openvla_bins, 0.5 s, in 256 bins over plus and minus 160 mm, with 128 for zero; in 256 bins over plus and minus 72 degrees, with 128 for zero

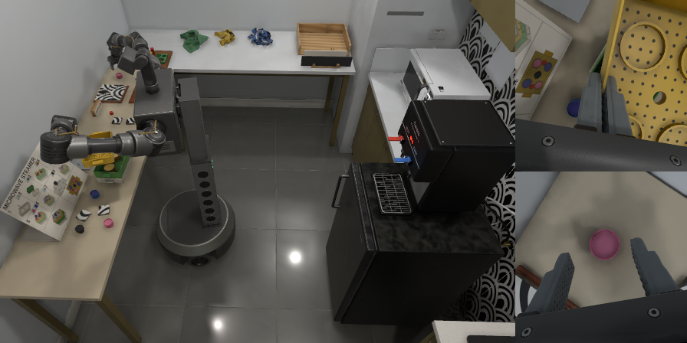R -997 -744 2527, -32 34 88, 71 -53 46, 58. L -866 -104 1774, -11 33 94, 96 -21 19, 3. Base. Camera 1522, 0 -65 -76

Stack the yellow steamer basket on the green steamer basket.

128 128 128 128 128 128 135 130 94 203 128 147 151 0 128 128 128
